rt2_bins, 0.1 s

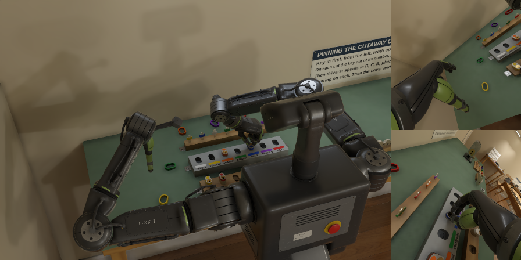R 490 -51 861, 1 -9 -100, 0 -100 9, 4, tips 15 38 123, 24 58 124, 6 57 124, -10 40 64, -21 39 58. L 352 350 1029, 0 0 -100, -100 0 0, 96, tips 15 12 123, 24 -105 124, 6 -106 125, -10 -40 66, -21 -39 59. Base. Camera -745 488 1998, 75 -20 -63, -29 -96 -4

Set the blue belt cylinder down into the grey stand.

0 124 127 135 133 127 147 175 128 128 128 127 129 128 128 128 128 128 128 129 128 128 129 128 128 128 128 128 128 0 128 128 128 128 128 128 128 128 128 128 128 128 128 128 128 128 128 128
